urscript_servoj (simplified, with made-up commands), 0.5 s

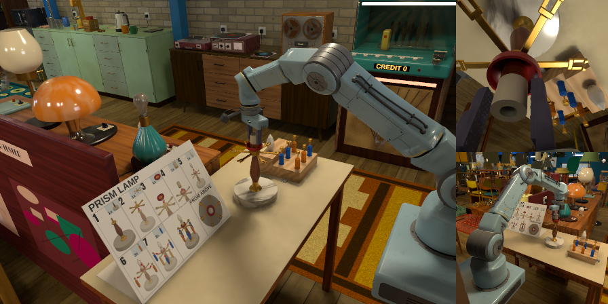R joints -10 50 -32 71 4 79 70, 682 -72 242, -1 -1 -100, 90 -44 0, 41. Torso joints 526. Camera 114 850 760, 52 -71 -47, -82 -56 -6
servoj([-0.1751, 0.8768, -0.5670, 1.2315, 0.0678, 1.3748, 1.2251])
rq_move(108)
set_torso([0.526])

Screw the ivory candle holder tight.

servoj([-0.0926, 0.8341, -0.3552, 1.2335, -0.0907, 1.3347, 0.5876])
